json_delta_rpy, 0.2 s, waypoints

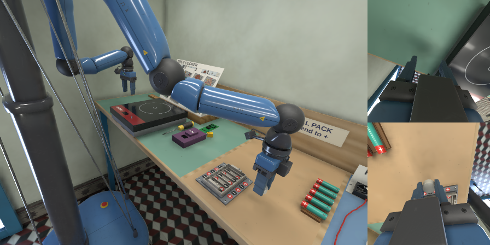R 348 -642 913, 0 0 -100, -100 3 0, 30. L 359 270 973, 0 0 -100, 26 -96 -1, 60. Base. Camera -108 -770 1295, 61 66 -43, 76 -65 7

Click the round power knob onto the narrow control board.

{"right": {"position": {"x": -2.4, "y": 18.1, "z": 43.7}, "rotation": {"roll": 0.0, "pitch": 0.0, "yaw": 4.5}, "grip": 0.06}, "left": {"position": {"x": -0.2, "y": 0.6, "z": -0.1}}, "base": {"forward": 0.0, "left": 0.1, "turn_left": 0.0}}
